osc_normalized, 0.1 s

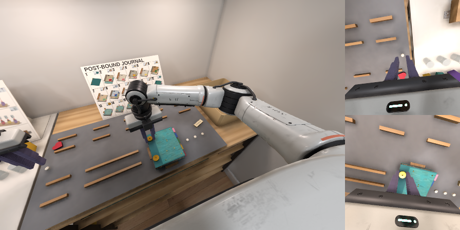R 455 -30 58, 1 0 -100, 13 -99 0, 23. L 488 407 75, 0 0 -100, -5 100 0, 25. Base. Camera 145 -28 526, 64 -24 -73, -35 -94 0

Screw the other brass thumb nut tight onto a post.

[0.000, 0.000, 0.000, 0.000, 0.003, -0.355, 0.75, 0.000, 0.000, 0.000, 0.000, 0.000, 0.000, 0.61, 0.000, 0.000, 0.000]
